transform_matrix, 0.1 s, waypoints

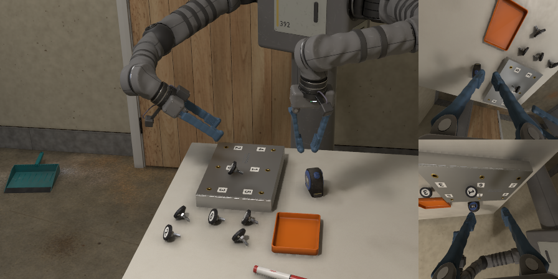R 542 -16 960, -50 60 -63, -77 -64 -1, 65. L 550 272 987, -6 -10 -99, 62 -78 4, 18. Camera 1888 979 1776, -71 -54 -45, -58 81 -5
right matrix: 0.405 -0.768 -0.497 0.542 -0.477 -0.641 0.601 -0.016 -0.780 -0.006 -0.626 0.960; gripper: 0.065
left matrix: 0.781 0.622 -0.057 0.550 0.616 -0.782 -0.097 0.272 -0.105 0.041 -0.994 0.987; gripper: 0.018

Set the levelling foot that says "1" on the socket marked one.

right matrix: 0.228 -0.886 -0.403 0.570 -0.433 -0.463 0.773 0.005 -0.872 -0.001 -0.490 0.915
left matrix: 0.716 0.698 0.000 0.542 0.698 -0.716 -0.008 0.322 -0.005 0.006 -1.000 1.003
